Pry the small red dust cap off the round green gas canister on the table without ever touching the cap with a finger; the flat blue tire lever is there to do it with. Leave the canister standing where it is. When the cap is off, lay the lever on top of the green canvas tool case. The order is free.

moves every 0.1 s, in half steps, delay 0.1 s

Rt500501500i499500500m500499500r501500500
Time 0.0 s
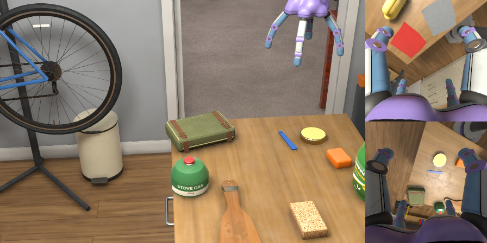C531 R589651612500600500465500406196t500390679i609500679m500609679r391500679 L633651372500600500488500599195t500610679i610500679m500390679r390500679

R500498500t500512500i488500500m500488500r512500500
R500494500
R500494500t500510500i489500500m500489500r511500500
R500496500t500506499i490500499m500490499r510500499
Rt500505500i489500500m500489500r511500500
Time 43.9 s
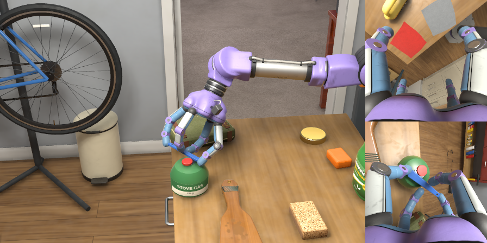C531 R495698541454579459424490564106t500439678i521500667m500564679r478500668 L633651371500600500488500599195t500610679i610500679m500390679r390500679

R501506504
R501496506505504503500
R501486504505504503500t500534490i501500501r499500501
R501478504503504503500m501451483
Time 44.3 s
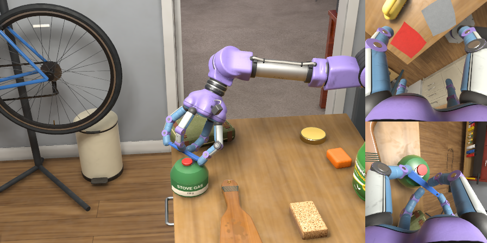C531 R496697542453579461425488565106t500439678i520500667m499564679r480500667 L633651372500600500488500599195t500610679i610500679m500390679r390500679

R502476502502504502500
R500478502502504502500t500533491i502500501m501452484r498500501
hold
R500496500t500532491i502500501m500453485r498500501
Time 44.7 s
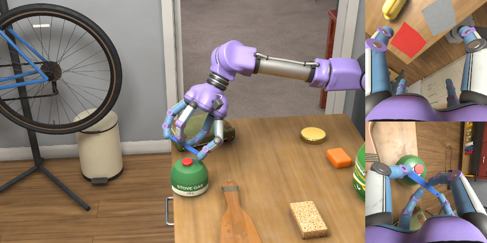C531 R496692543451579463427486567106t500439679i521500668m500564679r479500668 L633651371500600500488500599195t500610679i610500679m500390679r390500679

Rm499454485
hold
hold
R486496485497498507500
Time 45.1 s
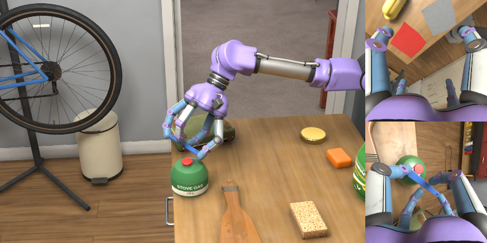C531 R496692543451579463427486567106t500439679i522500668m499564679r478500668 L633651372500600500488500599195t500610679i610500679m500390679r390500679

R475492469497496513500
R466490456497496515500
R466490456498496517500t500533490m501453484
R472498467497498515500
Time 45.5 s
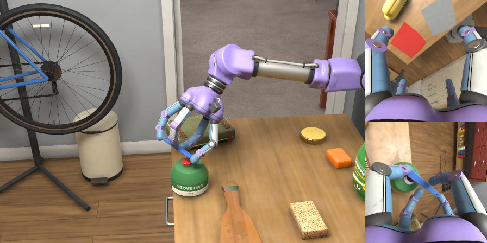C531 R490690536446574460427481566106t500439679i522500668m499564679r477500668 L633651372500600500488500599195t500610679i610500679m500390679r390500679

R483510481498498511500
R492516490
R497520495
R500522502
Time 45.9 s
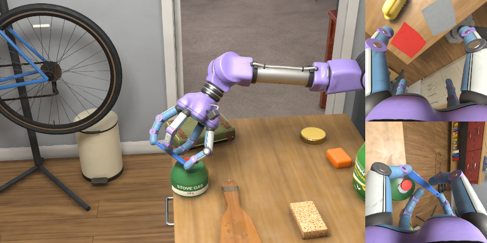C531 R487692532442570459427478565106t500439679i522500668m500564679r477500668 L633651372500600500488500599195t500610679i610500679m500390679r390500679

R503518505
R508512508
R510504510
R511502514
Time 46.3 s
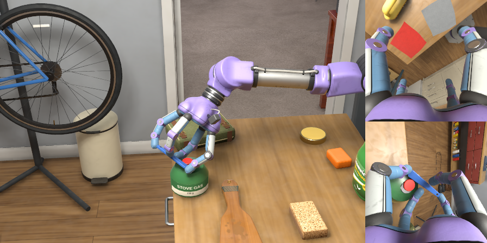C531 R488696533442570459427477565106t500439679i522500668m500564679r477500668 L633651372500600500488500599195t500610679i610500679m500390679r390500679

R511500514
R511500514
R511500514
R511502514
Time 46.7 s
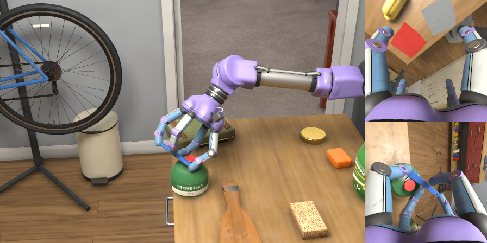C531 R490695536442570459427477565106t500439679i522500668m500564679r477500668 L633651372500600500488500599195t500610679i610500679m500390679r390500679

R513500511
R510492510
R506484509
R504472507
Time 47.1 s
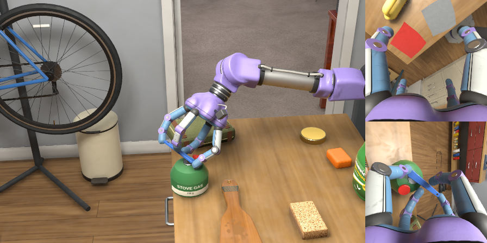C531 R492694538442570459427477565106t500439679i522500668m500564679r477500668 L633651372500600500488500599195t500610679i610500679m500390679r390500679

R503466503
R502476502
hold
hold
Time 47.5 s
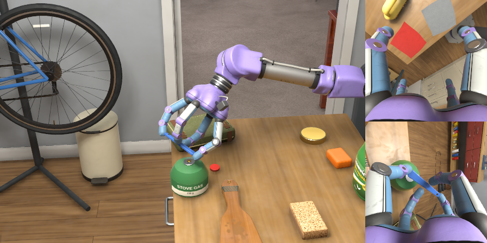C531 R493689539442570459427477565106t500439679i522500668m500564679r477500668 L633651372500600500488500599195t500610679i610500679m500390679r390500679

hold
hold
R503500516499506494500
R510502535499512488500
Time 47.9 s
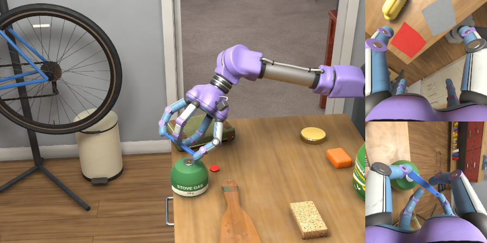C531 R493689539442570459427478565106t500439679i522500668m500564679r477500668 L633651372500600500488500599195t500610679i610500679m500390679r390500679

R514502552500520484500
R518504562501524479500
R520506569501526477500
R521504575501528475500
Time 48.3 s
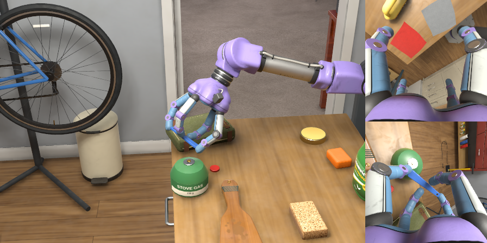C531 R497690551446578468436487575106t500439679i522500668m500564679r477500668 L633651371500600500488500599195t500610679i610500679m500390679r390500679

R521506575501530477500
R521506575503532479500
R521508575503532479500
R519508574504534481500
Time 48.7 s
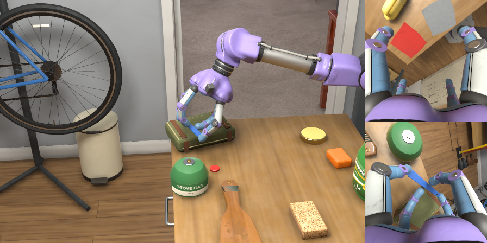C531 R501692567453586480453495588106t500439679i522500668m500564679r477500668 L633651372500600500488500599195t500610679i610500679m500390679r390500679

R521512575506534482500
R522520573506534482500
R520522573507534484500
R519522574507534486500
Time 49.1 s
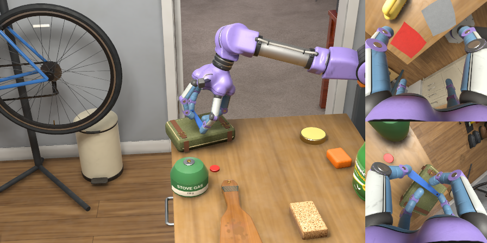C531 R506695584461592493476497597106t500439679i522500668m500564679r477500668 L633651372500600500488500599195t500610679i610500679m500390679r390500679

R519520565508530488500
R516518554508526490500
R511516539507518494500
R506518525503512497500
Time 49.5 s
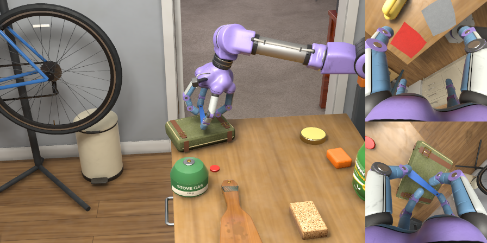C531 R510700597469595505496493600106t500439679i522500668m500564679r477500668 L633651372500600500488500599195t500610679i610500679m500390679r390500679

R503520514502506498500
R501520506
R500520500
R500518500t500525494m500464491
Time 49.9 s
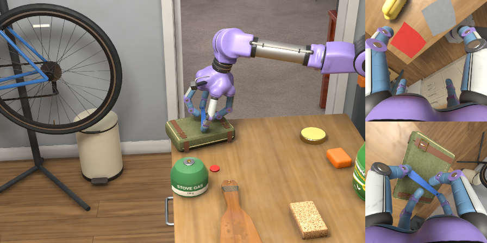C531 R510704600470595507499492600106t500439679i522500668m500564679r477500668 L633651372500600500488500599195t500610679i610500679m500390679r390500679

R500512500t500509499m500487499
Rt500499500i501500500m500501500r499500500
R500512500t500496500i503500501m500502500r497500501
Rt500494500i505500501m500503499r495500501
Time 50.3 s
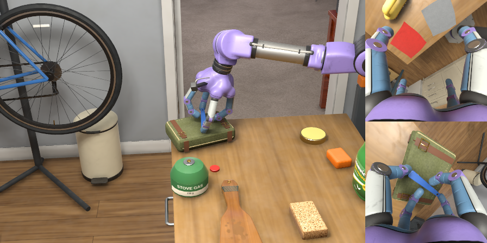C531 R510705600470595506499494600109t500438678i523500668m500567680r477500669 L633651372500600500488500599195t500610679i610500679m500390679r390500679

Rt500485500i531500507m500510499r469500507
Rt500483501i537500509m500511499r463500509
Rt500482501i534500508m500507500r466500508
Rt500489500i520500503m500498500r471499506
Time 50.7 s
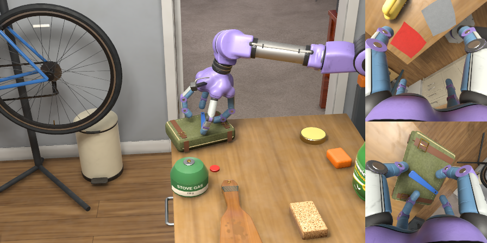C531 R510704600470595506499493600133t500425679i552500677m500577679r459501673 L633651371500600500488500599195t500610679i610500679m500390679r390500679

Rt500503500i510500501m500492500r467498506
Rt500511500m500491500r463498506
Rt500513500i503500500r460498505
Rt500508500i502500500r458498504
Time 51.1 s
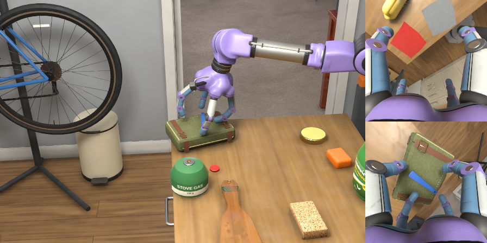C531 R510703600470595507500492600124t500427679i566500678m500570679r451501674 L633651371500600500488500599195t500610679i610500679m500390679r390500679

R506522501r456498503
Rr455498503
Rr454498502
Rr455498501
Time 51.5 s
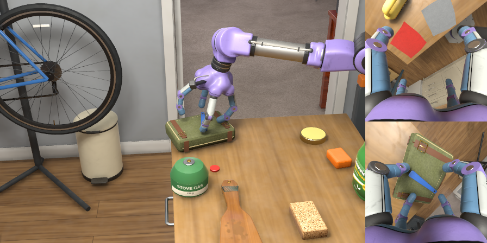C531 R510702600470595507500492600117t500432679i567500678m500568679r442500676 L633651371500600500488500599195t500610679i610500679m500390679r390500679

Rr455498500
Rr455498499
R504532501500500502500
Rr456498498
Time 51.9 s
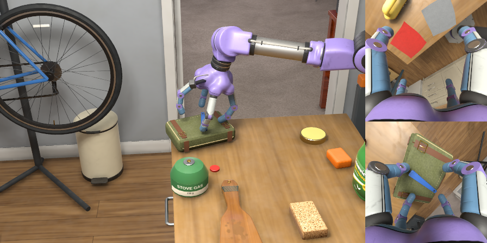C531 R510702600471595507500492600117t500432679i567500678m500568679r438500677 L633651371500600500488500599195t500610679i610500679m500390679r390500679

hold
R507524503t500492500i508500500m500507500r449498495
R507506503
R504488501r454498494
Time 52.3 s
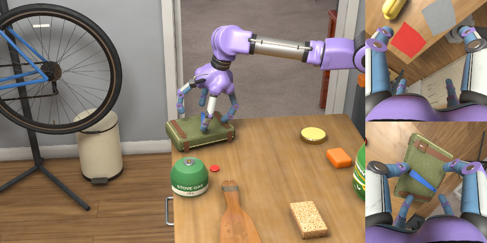C531 R510700600472596507500492600123t500428679i571500679m500571679r423500678 L633651371500600500488500599195t500610679i610500679m500390679r390500679

R502474502r470498494
R502452502502500508500r508500502
R512434497502500510500r531502506
R519428494502500510500r534502506
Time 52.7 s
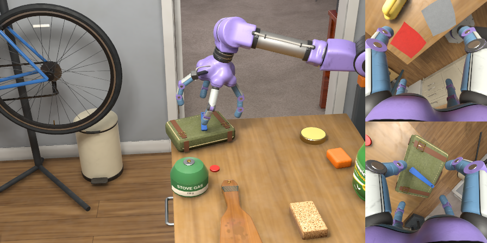C531 R511693600469595508500491600131t500424679i575500678m500575679r394498675 L633651372500600500488500599195t500610679i610500679m500390679r390500679

R523424495503500512500r524501502
R521428495502500510500
R518444496501500506500r505500500
R510464498499500504500
